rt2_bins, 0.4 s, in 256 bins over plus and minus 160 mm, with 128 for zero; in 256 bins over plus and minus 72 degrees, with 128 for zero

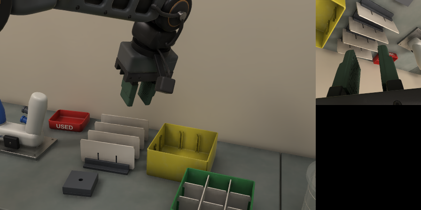R 505 55 182, -2 29 -96, -94 33 12, 28. Base. Camera 27 -390 467, 70 57 -42, 65 -76 4

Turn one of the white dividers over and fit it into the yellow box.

0 147 136 94 137 120 174 180 128 128 128
